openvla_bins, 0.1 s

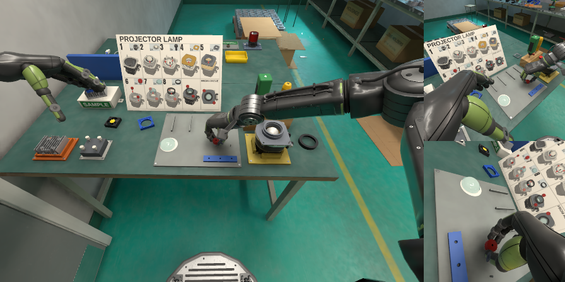R 17 -4 667, 0 63 78, -75 -51 41, 18, tips 15 31 124, 24 64 125, 6 64 125, -10 40 62, -21 40 55. L -298 -94 418, 54 68 51, -35 72 -60, 96, tips 15 12 123, 21 -106 124, 4 -106 125, -13 -107 122, -28 -104 102. Base. Head -1 51. Camera 553, 0 -63 -78

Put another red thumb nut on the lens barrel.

132 122 119 128 119 117 7 128 128 128 128 128 128 128 128 128 128 128 127 128 128 128 128 128 128 128 128 128 255 128 128 128 128 128 128 128 128 128 128 128 128 128 128 128 128 128 128 128 128
